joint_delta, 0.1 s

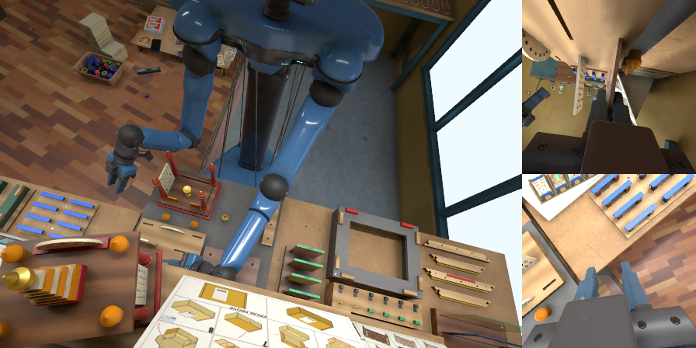R joints 25 11 134 -3 -109 3, 478 -415 910, 50 -29 -82, -50 -86 0, 35. L joints -16 54 39 59 -78 100, 689 -152 889, 0 -87 -50, 100 0 0, 9. Torso joints 543. Base. Camera 764 65 1822, -47 1 -89, -22 97 13

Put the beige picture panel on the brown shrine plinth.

L500500509498495508491 B500500500
